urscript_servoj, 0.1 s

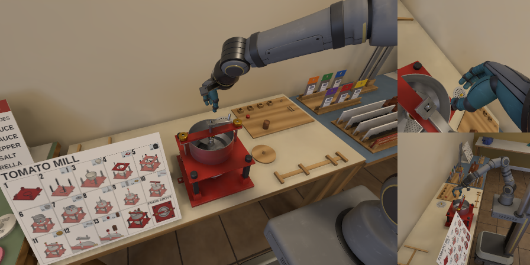R joints 22 23 59 103 -57 42 59, 509 201 1061, 1 -2 -100, 99 10 1, 30, tips 12 18 104, 18 61 105, 3 61 105. Torso joints 588. Base. Camera 40 370 1409, 71 -18 -68, -30 -95 -6
servoj([0.3811, 0.4034, 1.0291, 1.7902, -0.9934, 0.7283, 1.0339])
rq_move(159)
set_thumb([0.012, 0.018, 0.104])
set_index([0.018, 0.061, 0.105])
set_middle([0.003, 0.061, 0.105])
set_torso([0.588])
set_base([0.000, 0.000, 0.0000])

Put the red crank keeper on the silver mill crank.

servoj([0.3165, 0.5528, 0.9679, 1.6517, -1.0572, 0.7276, 0.9551])
rq_move(158)
set_thumb([0.012, 0.017, 0.105])
